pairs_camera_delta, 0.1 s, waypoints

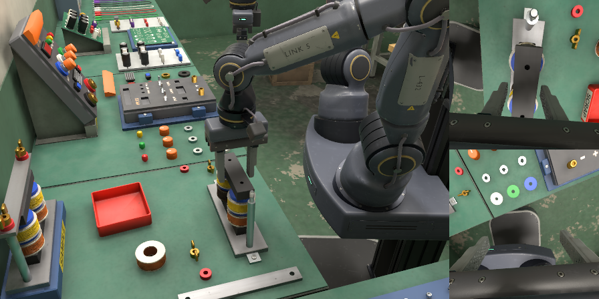R 44 -245 1054, 0 84 55, 2 -55 84, 110. L 22 46 816, 0 84 54, -96 15 -23, 50. Base. Camera 604, 0 -84 -55

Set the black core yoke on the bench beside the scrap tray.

R: position x=+0 y=+0 z=+0 | L: position x=+0 y=+0 z=+0 rotation rx=+0.4 ry=+0.1 rz=+0.3 | base forward=+0 left=+0 turn_left=+0.0
